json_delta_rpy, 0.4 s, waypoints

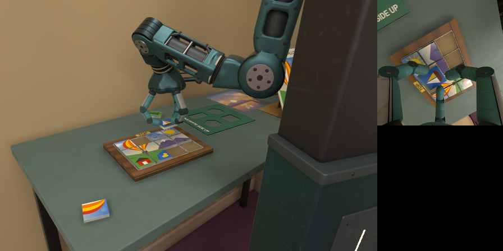R 287 163 72, -16 -5 -99, -76 65 9, 42, tips 0 -34 138, 17 10 132, -29 17 138. Base. Camera -356 359 376, 85 -33 -42, -35 -94 4

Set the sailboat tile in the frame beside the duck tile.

{"arm": {"position": {"x": -4.3, "y": -0.4, "z": 1.6}, "rotation": {"roll": 0.4, "pitch": -0.2, "yaw": -0.8}, "grip": 0.18, "thumb": {"thumb_x": 0.0, "thumb_y": 10.6, "thumb_z": -5.5}, "index": {"index_x": -0.6, "index_y": -0.9, "index_z": -0.2}, "middle": {"middle_x": 11.1, "middle_y": -9.0, "middle_z": -7.0}}, "base": {"forward": -57.2, "left": 0.0, "turn_left": -0.4}}
